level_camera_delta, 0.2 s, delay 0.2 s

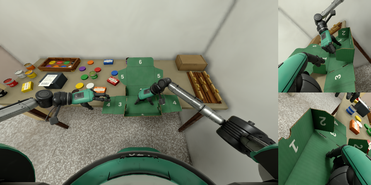R 33 552 322, 2 100 -1, -100 2 6, 72, tips 15 -13 123, 17 106 124, 6 44 74, -10 40 66, -21 40 60. L -223 460 267, 34 92 20, -87 39 -31, 96, tips 16 12 123, 23 -106 124, 6 -106 125, -10 -40 66, -21 -39 59. Base. Head 0 49. Camera 1345, 0 80 60, 100 0 0

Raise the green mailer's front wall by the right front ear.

R501504509499505498499t500500500i497500500m500500500r500500499l500500500 L500500501500500500500t500500500i500500500m500500500r500500500l500500500 B500500500 E499500
